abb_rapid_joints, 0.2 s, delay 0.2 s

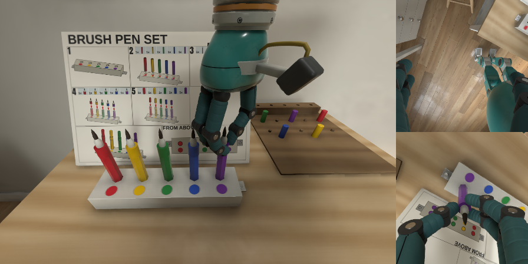R joints 68 56 -62 127 80 -93 -19, 334 -149 128, -1 0 -100, -20 98 0, 8, tips 0 -13 145, 12 12 146, -12 13 146. L joints 6 129 23 107 -47 94 -60, 313 358 418, 0 -1 -100, 1 -100 1, 126, tips 0 75 145, 12 -74 147, -12 -74 147. Torso joints 486. Base. Head -24 37. Camera 188 -35 278, 73 -33 -60, -41 -91 0
T_ROB_R: MoveAbsJ [67.9,56.4,-61.8,127.1,79.9,-93.1,-18.9], vmax, fine, tool0;
T_ROB_R: g_MoveTo 7.9;
T_ROB_R: Set_thumb [0.0,-12.5,144.9];
T_ROB_R: Set_index [11.5,11.8,146.0];
T_ROB_R: Set_middle [-11.5,13.3,146.5];
T_ROB_L: MoveAbsJ [5.5,129.2,22.5,107.5,-46.6,93.7,-60.4], vmax, fine, tool0;
T_ROB_L: g_MoveTo 126.1;
T_ROB_L: Set_thumb [0.0,75.1,145.5];
T_ROB_L: Set_index [11.5,-74.1,146.5];
T_ROB_L: Set_middle [-11.5,-74.1,146.5];
Set_torso [486.3];
Set_base [0.0,0.0,0.0];
Set_head [-24.0,36.6];

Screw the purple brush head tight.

T_ROB_R: MoveAbsJ [66.1,55.5,-59.5,127.6,79.1,-95.2,31.7], vmax, fine, tool0;
T_ROB_R: g_MoveTo 0.0;
T_ROB_R: Set_thumb [0.0,2.7,138.2];
T_ROB_R: Set_index [11.5,1.3,141.5];
T_ROB_R: Set_middle [-11.5,0.5,140.9];
T_ROB_L: MoveAbsJ [6.1,129.1,22.5,107.5,-46.6,93.9,-60.2], vmax, fine, tool0;
Set_torso [485.4];
Set_base [-0.1,-0.2,0.0];
